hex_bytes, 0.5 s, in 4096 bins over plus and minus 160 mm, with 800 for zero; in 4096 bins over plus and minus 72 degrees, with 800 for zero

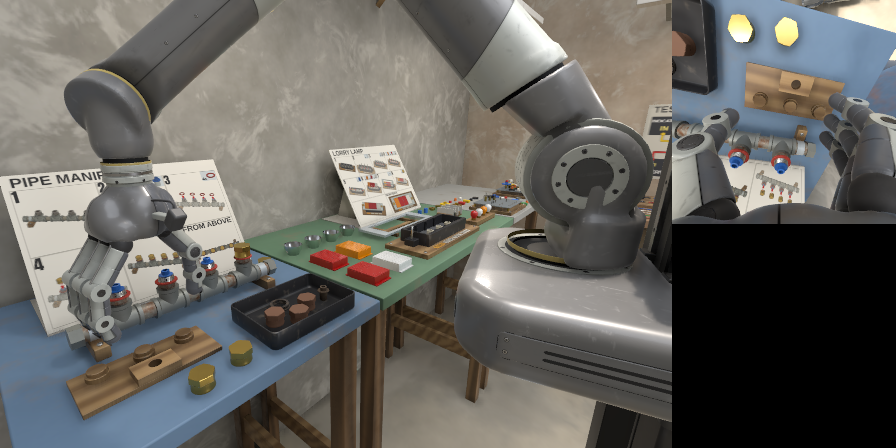R -279 247 463, -1 100 0, -56 0 -83, 118, tips 0 -74 176, 30 67 178, 0 67 178, -30 66 178. Base. Camera 1199, 0 27 96, 100 1 0

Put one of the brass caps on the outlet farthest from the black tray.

CBD8239577FD7FE2D47458008B380580071280180071F801800718801800800800
